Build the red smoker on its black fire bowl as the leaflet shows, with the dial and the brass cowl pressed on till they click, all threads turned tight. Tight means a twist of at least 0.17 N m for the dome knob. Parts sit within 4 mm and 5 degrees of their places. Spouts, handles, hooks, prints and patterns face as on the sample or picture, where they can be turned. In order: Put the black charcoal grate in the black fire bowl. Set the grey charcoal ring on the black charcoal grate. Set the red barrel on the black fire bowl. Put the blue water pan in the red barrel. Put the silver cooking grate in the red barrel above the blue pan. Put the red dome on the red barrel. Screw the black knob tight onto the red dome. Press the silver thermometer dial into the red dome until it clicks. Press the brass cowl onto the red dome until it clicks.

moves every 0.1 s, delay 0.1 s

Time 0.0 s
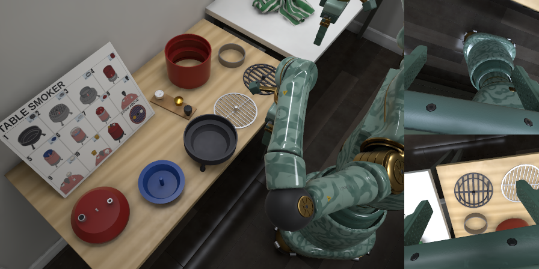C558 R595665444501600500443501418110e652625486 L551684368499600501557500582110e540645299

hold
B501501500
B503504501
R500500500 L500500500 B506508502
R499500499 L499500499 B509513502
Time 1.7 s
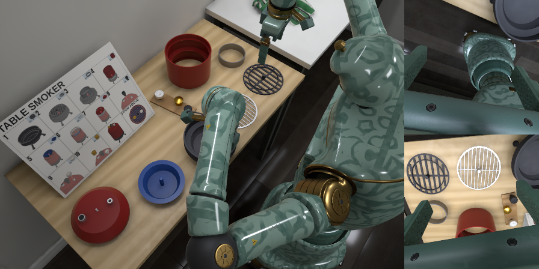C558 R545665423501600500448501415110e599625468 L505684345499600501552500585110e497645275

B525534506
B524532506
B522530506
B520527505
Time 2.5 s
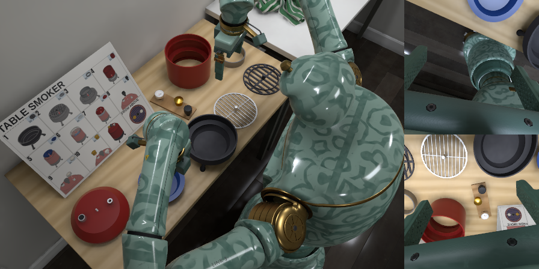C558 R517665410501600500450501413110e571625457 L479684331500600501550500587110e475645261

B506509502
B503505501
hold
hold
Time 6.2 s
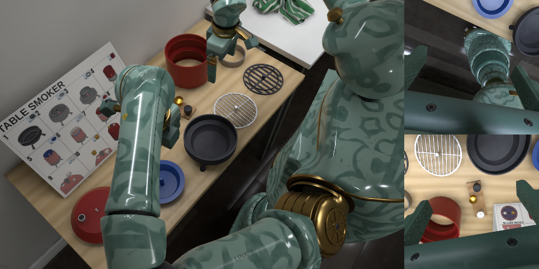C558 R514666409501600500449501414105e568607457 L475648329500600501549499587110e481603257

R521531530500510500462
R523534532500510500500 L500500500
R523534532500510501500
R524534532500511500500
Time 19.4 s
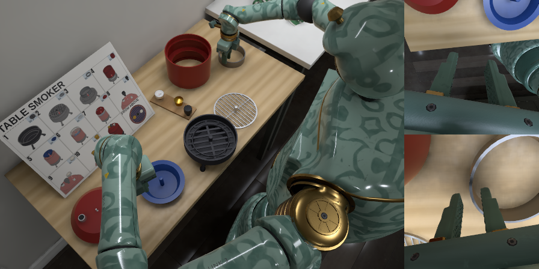C558 R527745491501600500549500587025e588659467 L456690323500600500586500550036e474630254

R500514500
R500508500
hold
hold
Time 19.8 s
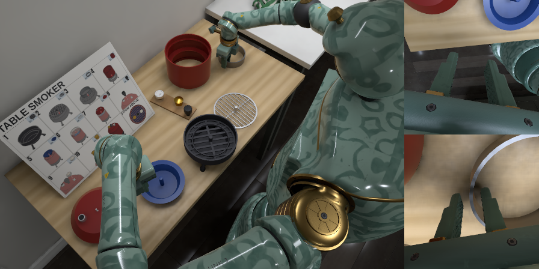C558 R526750491500600500549500587025e586662465 L456690323500600500586500550036e474630254

R501499500500500500475
hold
hold
hold
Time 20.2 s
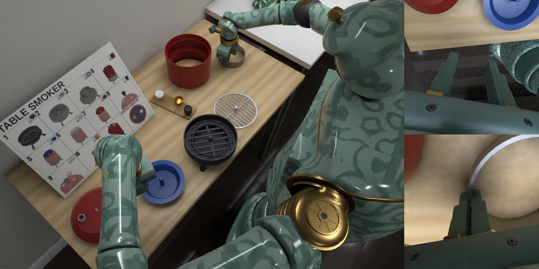C558 R526750491500600500549500587003e586662465 L456690323500600500586500550036e474630254

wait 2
R501487498500502500500
R501475494500505500500
R502465481500509500500
R502461467500511500500
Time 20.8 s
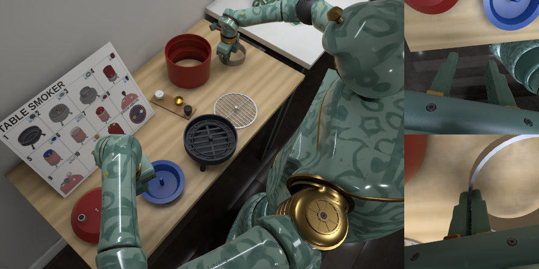C558 R527745490500600500553500585003e588659467 L456690323500600500586500550036e474630254

R499464458500512500500
R494471452499513500500
R490477449499514500500
R486480448499513500500
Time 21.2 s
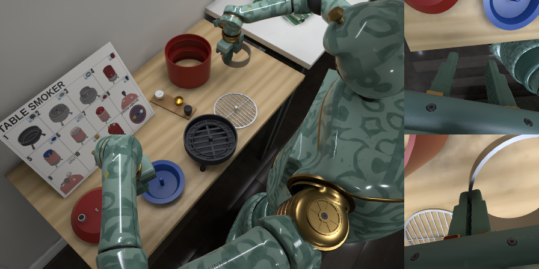C558 R525729470500600500569500572003e594653469 L456690323500600500586500550036e474630254

R483483447499513500500
R481485447500513499500
R480487448500513499500
R479489448499513500500
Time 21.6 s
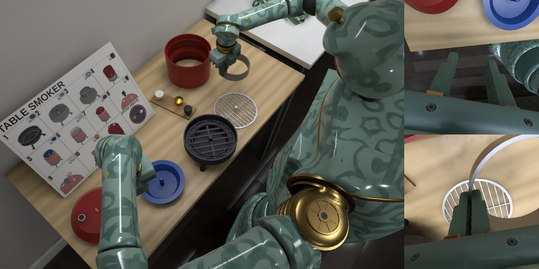C558 R518722448500600500582500557003e584654467 L456690323500600500586500550036e474630254

R479491448499513500500
R479493448500513500500
R478495448500513500500
R478497448500513500500
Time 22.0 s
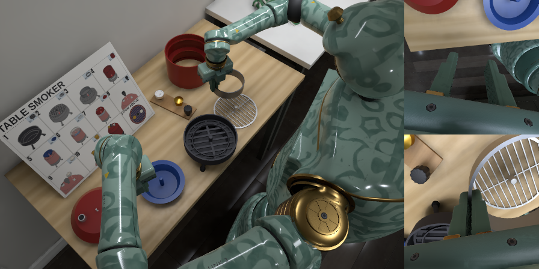C558 R508719426500600500592500540003e569657460 L456690323500600500586500550036e474630254

R478499448500513500500
R479501448500513500500
R481503449500513500500
R483504453500511501500
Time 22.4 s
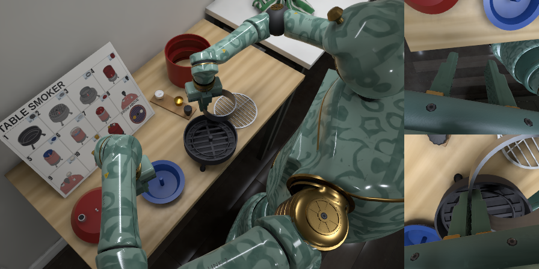C558 R498719403501600500598499521003e553661447 L456690323500600500586500550036e474630254

R488504464499508501500e479504475
R493503477499506500500e486498484
R497501490e492496493
R499500497
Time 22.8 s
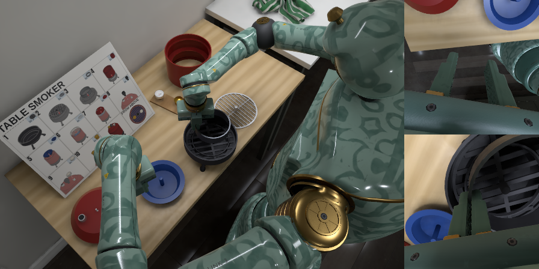C558 R493721390500600500600500509003e546661439 L456690323500600500586500550036e474630254

hold
hold
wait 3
R501499501
hold
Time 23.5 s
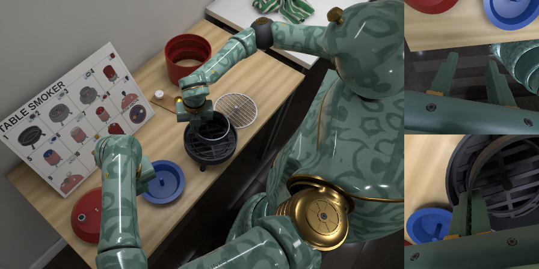C558 R493721390500600500600500509003e546661439 L456690323500600500586500550036e474630254

R501499500
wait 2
R500506496501500499500
R499512492502500498500
R499514491
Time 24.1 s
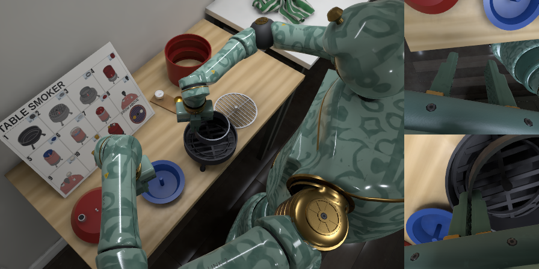C558 R493722389500600500600500509003e546662439 L456690323500600500586500550036e474630254

R500513493
R501512496
R501510499
R500509500
